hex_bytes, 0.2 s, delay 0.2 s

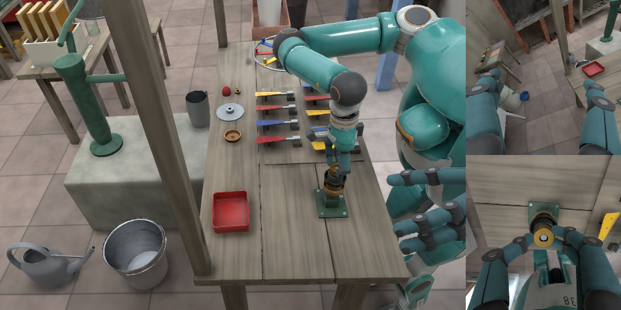R 203 682 613, 2 100 0, -9 0 100, 25, tips 0 -23 145, 12 20 146, -12 19 147. L 185 389 279, -90 42 9, 27 39 88, 126, tips 0 75 145, 12 -74 147, -12 -74 147. Camera 1657, -6 71 70, 100 9 0

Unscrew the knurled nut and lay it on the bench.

7FF7FB7FE7FA802C8FBF58007EC8008008158008008008007FF7FF800800800800000800800800800800800800800800
